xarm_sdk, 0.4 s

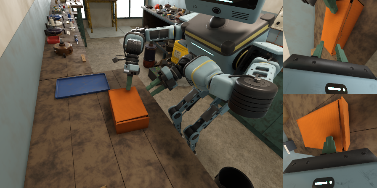R 581 -19 100, 29 44 -85, -5 -88 -47, 0. L 508 89 144, 82 -5 -57, -57 4 -82, 39. Base. Camera 800 556 574, -36 -68 -64, -91 41 7
right.set_servo_cartesian([581.2, -18.6, 100.4, -151.2, -13.3, -10.5])
right.set_gripper_position(0)
left.set_servo_cartesian([507.8, 88.8, 143.5, -124.8, 0.2, -93.8])
left.set_gripper_position(302)
base.move(0.0, 0.0, 0.0)

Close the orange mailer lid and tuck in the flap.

right.set_servo_cartesian([581.2, -18.4, 96.9, -151.3, -13.2, -11.5])
left.set_servo_cartesian([509.4, 105.4, 142.2, -124.0, 0.4, -93.6])
left.set_gripper_position(217)
base.move(0.0, -0.1, 0.0)
